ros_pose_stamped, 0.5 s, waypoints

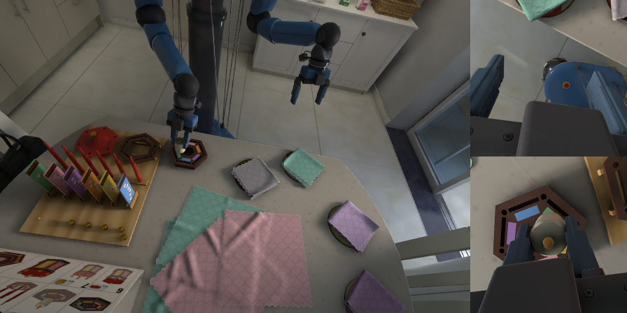R 432 -138 91, 28 -14 -95, -45 -89 0, 37. L 365 340 243, 26 0 -97, 0 -100 0, 94. Base. Camera 965 -120 768, -55 22 -81, 16 98 15
right_pose: {position: {x: 0.4324, y: -0.1381, z: 0.0914}, orientation: {x: 0.960, y: -0.228, z: 0.155, w: 0.038}}
right_gripper: {position: 0.0368}
left_pose: {position: {x: 0.3646, y: 0.3397, z: 0.2428}, orientation: {x: -0.991, y: 0.002, z: -0.131, w: 0.001}}
left_gripper: {position: 0.0940}
base: {forward: 0.0000, left: 0.0000, turn_left: 0.000}

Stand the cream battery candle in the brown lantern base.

right_pose: {position: {x: 0.4267, y: -0.1076, z: 0.0742}, orientation: {x: 0.959, y: -0.235, z: 0.151, w: 0.038}}
right_gripper: {position: 0.0320}
left_pose: {position: {x: 0.3646, y: 0.3396, z: 0.2428}, orientation: {x: -0.991, y: 0.002, z: -0.131, w: 0.001}}
base: {forward: 0.0001, left: 0.0000, turn_left: 0.000}
